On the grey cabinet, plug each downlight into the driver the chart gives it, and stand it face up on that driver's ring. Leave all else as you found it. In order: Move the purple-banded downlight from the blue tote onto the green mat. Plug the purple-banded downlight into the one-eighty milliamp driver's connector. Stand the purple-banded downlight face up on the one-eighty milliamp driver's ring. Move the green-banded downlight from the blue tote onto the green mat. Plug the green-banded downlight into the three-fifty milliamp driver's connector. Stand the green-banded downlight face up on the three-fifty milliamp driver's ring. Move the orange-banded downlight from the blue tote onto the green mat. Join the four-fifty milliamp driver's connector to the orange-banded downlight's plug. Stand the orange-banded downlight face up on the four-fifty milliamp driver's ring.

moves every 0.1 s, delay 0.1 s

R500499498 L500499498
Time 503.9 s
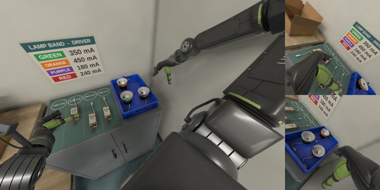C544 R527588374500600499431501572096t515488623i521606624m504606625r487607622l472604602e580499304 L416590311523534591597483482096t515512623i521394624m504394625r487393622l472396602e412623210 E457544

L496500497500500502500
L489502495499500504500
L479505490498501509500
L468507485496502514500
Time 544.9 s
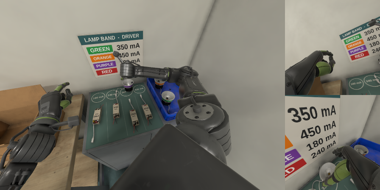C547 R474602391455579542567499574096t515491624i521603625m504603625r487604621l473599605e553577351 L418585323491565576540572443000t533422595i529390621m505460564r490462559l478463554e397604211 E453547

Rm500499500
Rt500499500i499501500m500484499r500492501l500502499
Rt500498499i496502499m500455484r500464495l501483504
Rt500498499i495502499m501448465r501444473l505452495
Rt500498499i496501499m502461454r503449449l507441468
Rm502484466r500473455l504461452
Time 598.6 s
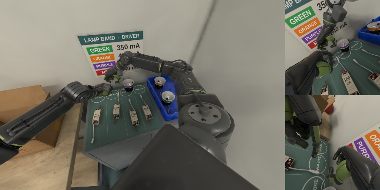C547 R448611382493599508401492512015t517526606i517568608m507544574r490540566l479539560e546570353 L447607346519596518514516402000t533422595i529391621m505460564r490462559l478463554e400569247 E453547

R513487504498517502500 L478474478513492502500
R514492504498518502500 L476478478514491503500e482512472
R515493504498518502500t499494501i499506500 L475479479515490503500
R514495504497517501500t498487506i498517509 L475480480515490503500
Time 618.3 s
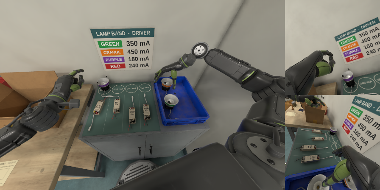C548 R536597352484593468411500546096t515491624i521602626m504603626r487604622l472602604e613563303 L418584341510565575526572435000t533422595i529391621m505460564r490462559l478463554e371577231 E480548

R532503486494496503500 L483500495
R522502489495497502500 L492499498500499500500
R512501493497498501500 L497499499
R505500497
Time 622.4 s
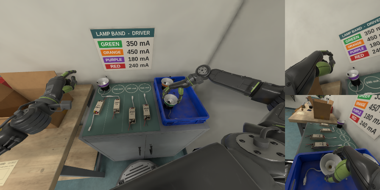C548 R543620346482591462409500542073t514505625i521596626m504591626r488590622l473590609e618564297 L416583340508565576527572436000t533422595i529391621m505460564r490462559l478463554e370576228 E480548

hold
hold
hold
R500497499
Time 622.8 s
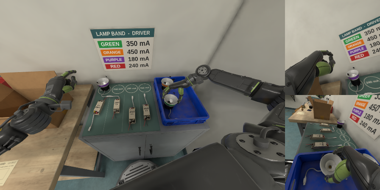C548 R543620346482591462409500542072t514506624i521596626m504590626r488590622l473590609e617564297 L416583340508565576527572436000t533422595i529391621m505460564r490462559l478463554e370576228 E480548

hold
R500497499
Rt502514500i499491501m500495499
hold
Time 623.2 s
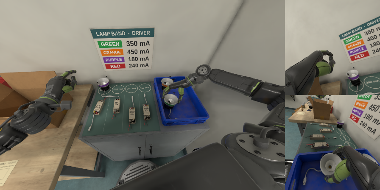C548 R543619346482591462409500542072t515506624i521596626m504590625r488590622l473590609e618564297 L416583340508565576527572436000t533422595i529391621m505460564r490462559l478463554e370576228 E480548

hold
R500493499
R499487499
R499478500500501500500
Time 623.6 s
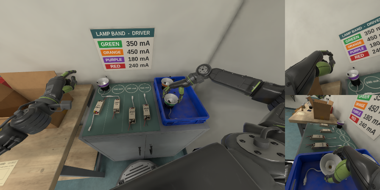C548 R543617346482591462409500542072t515506624i520596626m504590625r488590622l473590609e618564296 L416584340508565576527572436000t533422595i529391621m505460564r490462559l478463554e370576228 E480548

R498469500500502500500
R497463501500503500500
R496461502500504500500
R494466505500506500500
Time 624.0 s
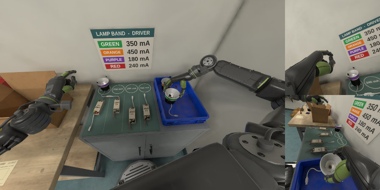C548 R542603347481591462411500546072t515506624i520596626m504590625r488590622l473590609e618561296 L416583340508565576527572436000t533422595i529391621m505460564r490462559l478463554e370576228 E480548

R491474507500509500500
R487483511500512501500
R485491514500515501500
R484496515500517500500
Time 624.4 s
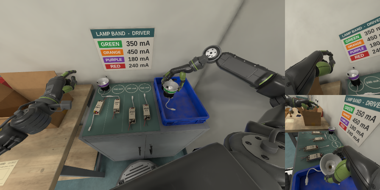C548 R537595353474590466421500561072t515506624i520596626m504590625r488590622l473590609e617561298 L416584340508565576527572436000t533422595i529391621m505460564r490462559l478463554e370576228 E480548

R483498515501518500500e496499507
R482498515501518500500
R482498515500518500500
R482499515500518500500
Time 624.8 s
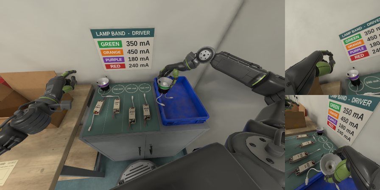C548 R529595360467591474440501580072t515506624i520596626m504590625r488590622l473590609e615562301 L416583340508565576527572436000t533422595i529391621m505460564r490462559l478463554e370576228 E480548

R482498516501518500500
R483498515501518501500
R483498515500518501500
R482498515500518500500
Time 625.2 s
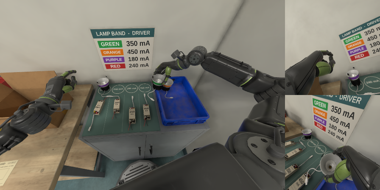C548 R521596368460590484463500593072t515506624i520596626m504590625r488590622l473590609e610563307 L416583340508565576527572436000t533422595i529391621m505460564r490462559l478463554e370576228 E480548

R482498515500518500500
R482498515500519500500
R482498515500519500500
R482498515501518500500t500514500i501491501e476503521
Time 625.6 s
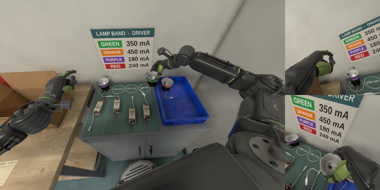C548 R514596375458591495490501600072t515506624i520596626m504590625r488590622l473590609e602566315 L416583340508565576527572436000t533422595i529391621m505460564r490462559l478463554e370576228 E480548

R482499515501518500500e476501520
R483501514501517501500
R485505512500515501500
R488514509500512500500
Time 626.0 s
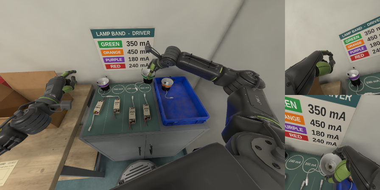C548 R506597382458590506515500599072t514506624i521595626m504590625r488590622l473590609e592567323 L416584340508565576527572436000t533422595i529391621m505460564r490462559l478463554e370576227 E480548

R492522507500509500500
R495529504500505500500
R498532502500503500500
R498530500500502500500
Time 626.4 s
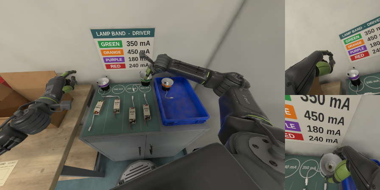C548 R503609385459590510524501597072t514506624i521595626m504590625r488590622l473590609e588573324 L416584340508565576527572436000t533422595i529391621m505460564r490462559l478463554e370576227 E480548

R499525500
R500518500501501500500
R500511499t502514500i499491501e497502501
R500505499
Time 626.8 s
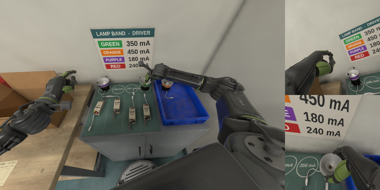C548 R503618385459591511526500597072t514506624i521595626m504590625r488590622l473590609e587576324 L416584340508565576527572436000t533422595i529391621m505460564r490462559l478463554e370576227 E480548

R501502499
hold
hold
hold
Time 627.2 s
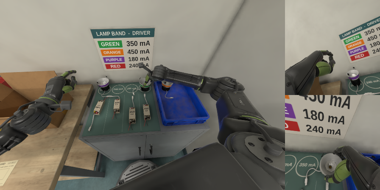C548 R503619385459590511526500597072t515506624i521596626m504590625r488590622l473590609e587577324 L416584340508565576527572436000t533422595i529391621m505460564r490462559l478463554e370576227 E480548

hold
hold
hold
R501499499
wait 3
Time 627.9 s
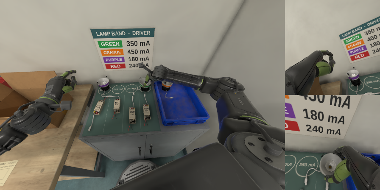C548 R503619385459590511526500597072t515506624i521596626m504590625r488590622l473590609e587577324 L416584340508565576527572436000t533422595i529391621m505460564r490462559l478463554e370576227 E480548

R500500499
R499501499500499500500
R498502499500498499500
R498502499t501511500i500493501m500496500
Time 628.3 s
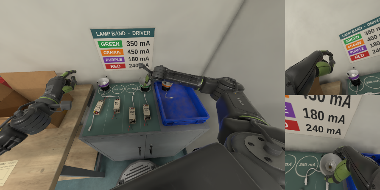C548 R503620385459591511525500597072t515506624i521596626m504590625r488590622l473590609e587577324 L416584340508565576527572436000t533422595i529391621m505460564r490462559l478463554e370576227 E480548

R499501499500499500500t500504500i500498500m500499500l500501500
Rt500499500i500501500m500501500r500501500
Rt500497500i500503500m500503500r500504500l500503499
Rt500495500i500505500m500505500r500506500l500505498
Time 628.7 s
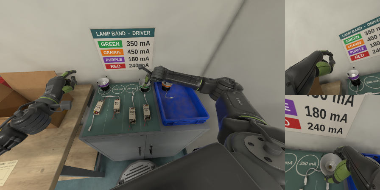C548 R502621385459591510524500597077t515503624i521598625m504592625r487591622l473591608e587577324 L416584340508565576527572436000t533422595i529391621m505460564r490462559l478463554e370576227 E480548

Rt501487500i500506500m500513500r500510500l500510496
Rt500488499i500505499m500511500r500509500
Ri500502500m500506500r500507500l499507497
Rt500498500i500499500
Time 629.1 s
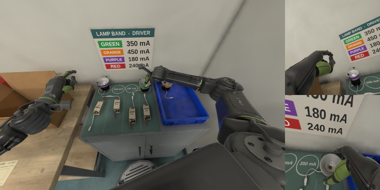C548 R502621385459591510524500597096t515492624i521603625m504604625r487601622l473599605e587577324 L416584340508565576527572436000t533422595i529391621m505460564r490462559l478463554e370576228 E480548

hold
R500498499
R500496499i500501500l500501500
R500492499
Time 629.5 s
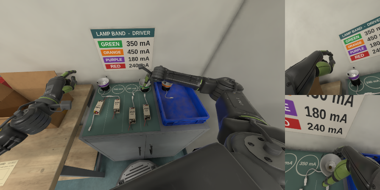C548 R502621385459591510524500597096t515490624i521602625m504604625r487603622l472602604e586577324 L416584340508565576527572436000t533422595i529391621m505460564r490462559l478463554e370576227 E480548

R501487499
R502481499
R503474498
R504468498
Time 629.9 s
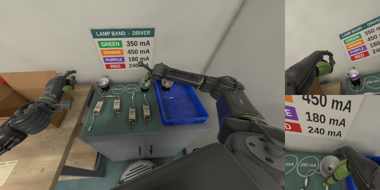C548 R503615385459591510524500597096t515491624i521603625m504604625r487603622l473601604e587574324 L416584340508565576527572436000t533422595i529391621m505460564r490462559l478463554e370576227 E480548

R506469497
R506471497
R505478498
R503485499e501492501
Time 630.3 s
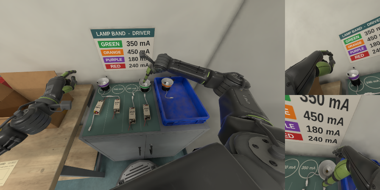C548 R505602384459591510524500597096t515491624i521603625m504604625r487603622l473601604e589570324 L416584340508565576527572436000t533422595i529391621m505460564r490462559l478463554e370576228 E480548

R502492499e500494501
R501497499
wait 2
Rm500499500
Rt500499500i498500500m500485499r500493500l499500500
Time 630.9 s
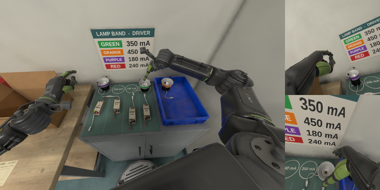C548 R505600384459591510524500597096t515491624i521603625m504604625r487603622l473601604e589569324 L416584340508565576527572436000t533422595i529391621m505460564r490462559l478463554e370576227 E480548

Rt500498499i496501499m501455484r500468495l501481505
Rt500498499i495502499m502447464r502441470l505451496
Rm502460454r503447453l507440469
Rt500499500m502483466r502473452l504461452
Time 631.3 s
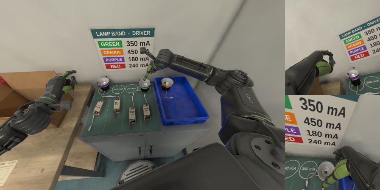C548 R505600384459591510524500597074t515488623i516603625m505552600r488554605l475564607e589569324 L416584340508565576527572436000t533422595i529391621m505460564r490462559l478463554e370576227 E480548

Rr501495473l502487464
Rm500499495l500502484
Rm500500498r500500497l500501496
R500499499500499500500t500512501i499489501l500501496 L502500499
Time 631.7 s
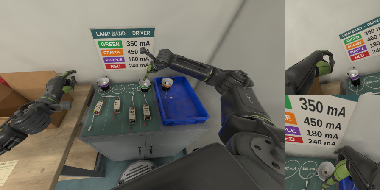C548 R505600384459591510524500597072t515488623i516605624m506543575r490540568l478539563e589569324 L416584340508565576527572436000t533422595i529391621m505460564r490462559l478463554e370576227 E480548

R499499498501497499500 L505501498499500500500
R497499498502494499500t500513501i500487500 L510502497497501500500
R495500497503490498500t500509497i500487490 L516503497495502500500
R494501497503487497500t500511490i500487484l501500500 L521505497493502500500
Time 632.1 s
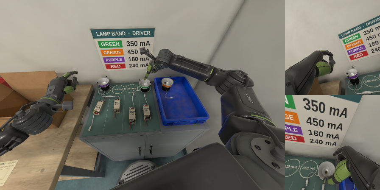C548 R504600384460591509517498599051t515501624i515591625m506544574r490540566l478539560e590569324 L419585339509567574526570433000t533422595i529391621m505460564r490462559l478463554e371576230 E480548

R493501497504484497500t501513483i501489484 L526507496491502500500
R492501497505483497500i502491491 L527508496491503500500
R491502496505483496500t501511491i502490497 L528508496491503499500
R491502495505482496500t500510497i501490500 L528508495490503499500
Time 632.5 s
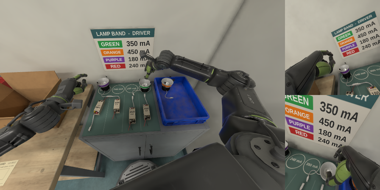C548 R501601383463593505493491599029t516515608i516575608m506544574r490540566l479539560e590569323 L429589338512576564524560424000t533422595i529391621m505460564r490462559l478463554e373577239 E480548

R491501495505482496500t501510499i500495500 L528509495490503500500e507497525
R491501496505483497500t501505500i499500500 L527508496491503500500e509499525
R491501496505483497500t500499499i500498499m500500499r500500499l500500499 L527508496491502500500e511501526
R491501496505482496500i500498500m499500500l500499500 L527508496490502500500
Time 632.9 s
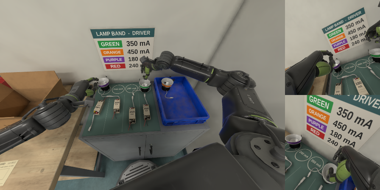C548 R497602381467594503467485593015t517526607i517569608m506544574r490540566l479539560e590569323 L442593336515584552521549415000t533422595i529391621m505460564r490462559l478463554e377577249 E480548

R491501496505482496500t500501500m500500501 L527508496490503500500
R490501495505482497500m500500501 L527508496491503499500
R490501495505482497500t501504500 L527508496491503499500
R491501496505483496500t500502499i501496499m500500499l500501499 L527508496491503500500
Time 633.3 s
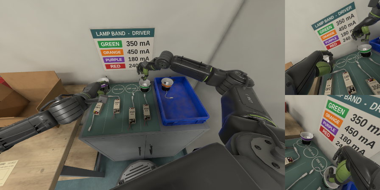C548 R493603380471596501442481579014t517526607i517567608m506543575r490540566l478538560e589569324 L454597335518590539519536409000t533422595i529391621m505460564r490462559l478463554e383578260 E480548

R491501496505483496500t500502500i500499500l500501500e492496505 L527508496491503500500e517498524
R491501495505482496500t500502499i501497499l501501499 L527508496490503500500e517498523
R491501495505482496500t500500501i500501500m500500501r500500501l501500501 L527509496490502499500e519499522
R490501495505482496500m500500501 L526510497491502499500
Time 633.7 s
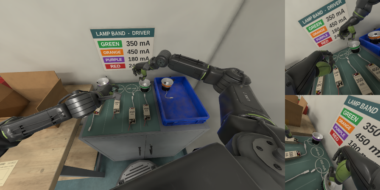C548 R489604378476597502422480560010t517529606i518564607m506543574r490540566l479539559e585568326 L465602333520595525514522404000t533422595i529391621m505460564r490462559l478463554e390577270 E480548

R490500495505483496500 L522512499493502500500
R491501495504483496500 L517515502495502500500
R490501495505482496500 L512519506496501500500
R490502495505482496500 L507522510498501500500
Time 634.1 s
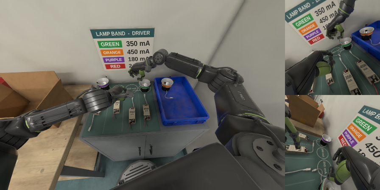C548 R486605377481598502409482536012t517528607i518565607m506543575r490540566l479539560e580569328 L475608334521597514512512401000t533422595i529391621m505460564r490462559l478463554e397580276 E480548

R490501495505482496500 L503525513
R490501495505483497500 L501526515500500499500
R490502495505483497500 L501526515
R492505495504483496500 L501525514e506509501
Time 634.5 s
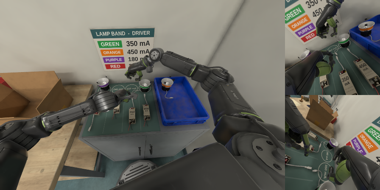C548 R482606375485599506402484509012t517528607i518565607m506543575r490540566l479539560e573570331 L476620340521597512512510401000t533422595i529391621m505460564r490462559l478463554e400586276 E480548

R493510495504485496500 L501523512
R495516496504487497500 L500518511
R497523497503489498500 L501515508
R498528498503490498500 L500511506
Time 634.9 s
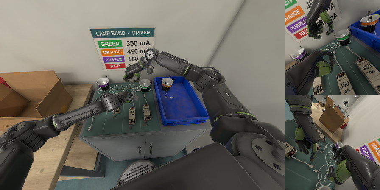C548 R479614374488599508402489485012t517528607i518565607m506543575r490540566l479539560e568573332 L477630346522597512512510401000t533422595i529391621m505460564r490462559l478463554e403589276 E480548

R499531499503492498500 L500508504
R499531498502493498500e489510500 L500504503
R500530498502493498500
R500525499502495499500
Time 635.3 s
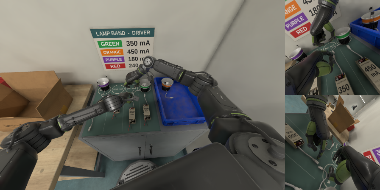C548 R479626374489599510404492474012t517528607i518565607m506543575r490540566l479539560e564578331 L477633348521597512512510401000t533422595i529391621m505460564r490462559l478463554e404590276 E480548

R500522498501497499500
R500516499501498499500
R499511498
R500506499 L499499499
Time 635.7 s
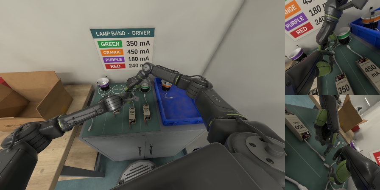C548 R479636374490599511405494470012t517528607i518565607m506543575r490540566l479539560e562582330 L477633348522597513512510401000t533422595i529391621m505460564r490462559l478463554e404590276 E480548

R500502499
hold
hold
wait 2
R500501499 L501501499
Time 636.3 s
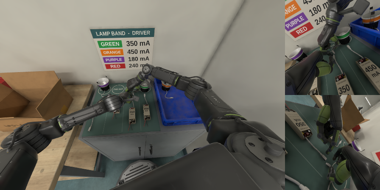C548 R479636374490599511405494470012t517528607i518565607m506543575r490540566l479539560e562582330 L477633348522597513512510401000t533422595i529391621m505460564r490462559l478463554e404590276 E480548

R499503499500499500500 L501504500
R499506500 L502506501
R499507500 L502506501
R499506499 L501506500
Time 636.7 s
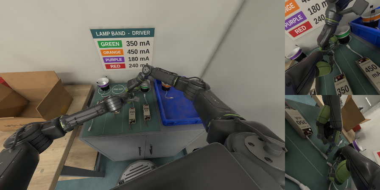C548 R479639375490599511405494469012t517528607i518565607m506543575r490540566l479539560e560584330 L478635349522597513512510401000t533422595i529391621m505460564r490462559l478463554e405591276 E480548

R500504499 L500505499
R500503499 L500504498
L500504497
L500503497
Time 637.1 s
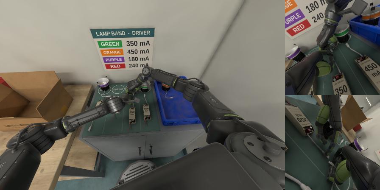C548 R479641375490599511405494469012t517528607i518565607m506543575r490540566l479539560e560584330 L478638349521597513512510401000t533422595i529390621m505460564r490462559l478463554e406593276 E480548

L499503498
R500500499 L499502498
hold
Rt500500499 Li499502501
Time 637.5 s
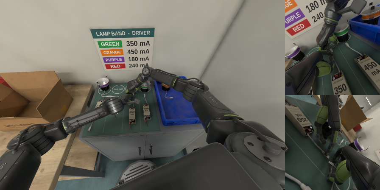C548 R479641375490599511405494469012t517528606i518565607m506543575r490540566l479539560e560584330 L478638349522597513512511401000t533422595i529389620m505460564r490462559l478463554e405593275 E480548

hold
Li499503502
L499504499
R499499498t500500501 L499507499
L499509498
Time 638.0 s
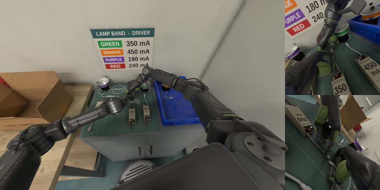C548 R479641375490599511405494469011t517528605i518565607m506543575r490540566l479539560e560585330 L478638349522597514512512401000t533422595i529389621m505460564r490462559l478463554e405594275 E480548

Rt501500501 L499510498i498504501
L500511499i498505502
L499511500
L499511499i497506503
